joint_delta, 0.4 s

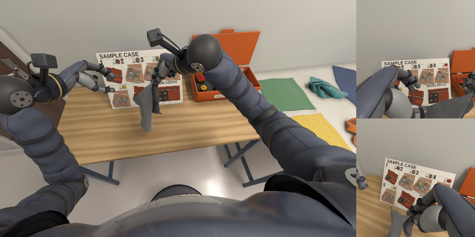R joints 50 20 -42 124 38 -95 77, 485 16 1190, 0 53 -85, 100 0 0, 0, tips 15 43 124, 25 48 125, 6 48 125, -10 43 56, -22 42 51. L joints 23 16 6 137 42 -99 44, 480 162 1207, 21 -63 -75, -98 -13 -16, 37, tips 15 -21 125, 24 -73 125, 6 -73 125, -10 -40 66, -22 -39 59. Torso joints 829. Base. Head -8 58. Camera 118 -9 1526, 52 -7 -85, -14 -99 0

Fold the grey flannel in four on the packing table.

R502499501499502498500500t506540475i491480489m497480486r500500500l501499500 L504503504501506495502499t500500500i500499500m500500500r500500500l500500500 B500500500
